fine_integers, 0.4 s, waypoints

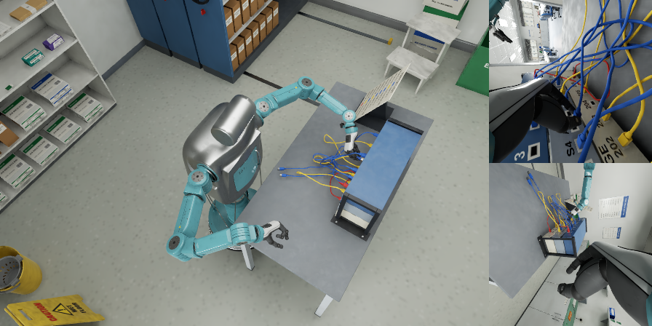R 515 -270 1190, 65 0 -76, 1 100 1, 14, tips 15 26 124, 15 68 126, 6 44 74. L 563 413 935, 70 0 -71, 0 100 -1, 3, tips 15 -35 125, 16 -59 126, 7 -45 62. Base. Camera 734 -658 2526, -36 39 -85, 82 57 -9
51452,-27007,118985,130,24311,77,1426,1534,2639,12433,1543,6761,12573,646,4368,7419,56258,41302,93502,-55,23622,-85,282,1549,-3453,12456,1560,-5930,12554,682,-4541,6180,0,0,0

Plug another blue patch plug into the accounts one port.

51475,-27007,118974,129,24313,76,1421,1563,2664,12429,1549,6739,12534,643,4376,7437,57369,41248,93671,-209,23883,-458,0,1637,-4859,11954,1759,-4581,12088,671,-4551,6227,14,-1,-3
